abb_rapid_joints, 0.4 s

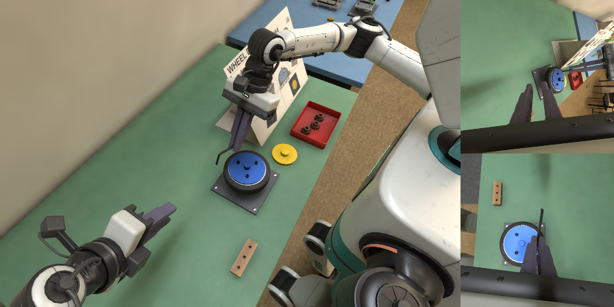R joints 91 15 -79 89 -81 80 -18, 445 74 171, -4 39 -92, 100 5 -2, 4. L joints 93 93 -83 105 -47 74 16, 410 329 213, 24 -69 -68, 0 -70 71, 20. Torso joints 335. Base. Camera 173 391 730, 39 -42 -82, -74 -68 0
T_ROB_R: MoveAbsJ [90.8,15.2,-78.5,89.1,-81.0,80.1,-18.2], vmax, fine, tool0;
T_ROB_R: g_MoveTo 3.8;
T_ROB_L: MoveAbsJ [92.7,92.9,-83.5,105.3,-47.5,73.9,15.8], vmax, fine, tool0;
T_ROB_L: g_MoveTo 19.7;
Set_torso [334.7];
Set_base [0.0,0.0,0.0];

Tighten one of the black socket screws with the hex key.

T_ROB_R: MoveAbsJ [93.4,6.0,-80.7,75.7,-83.4,87.5,-60.2], vmax, fine, tool0;
T_ROB_R: g_MoveTo 0.0;
T_ROB_L: MoveAbsJ [92.7,92.8,-83.4,105.4,-47.8,73.9,16.0], vmax, fine, tool0;
Set_base [0.0,0.1,0.0];
